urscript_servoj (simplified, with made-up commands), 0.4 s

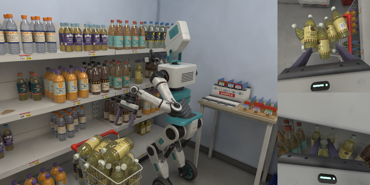R joints 60 13 -34 117 9 -88 34, 618 -76 1150, 96 19 -20, 19 -98 0, 30. L joints -58 13 82 139 49 -99 -115, 36 591 817, 2 40 -92, 98 17 10, 106. Torso joints 279. Base. Camera -948 1375 1423, 70 -66 -28, -68 -73 3
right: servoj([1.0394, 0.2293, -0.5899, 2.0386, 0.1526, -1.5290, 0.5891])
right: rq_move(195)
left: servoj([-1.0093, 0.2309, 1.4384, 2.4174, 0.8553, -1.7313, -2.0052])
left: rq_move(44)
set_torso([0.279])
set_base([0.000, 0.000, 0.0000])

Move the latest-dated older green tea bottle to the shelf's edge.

right: servoj([1.0069, 0.2388, -0.6103, 2.1065, 0.0878, -1.5916, 0.6241])
right: rq_move(214)
left: servoj([-1.0093, 0.2277, 1.4384, 2.4166, 0.8550, -1.7279, -2.0082])
set_base([0.000, 0.000, -0.0001])
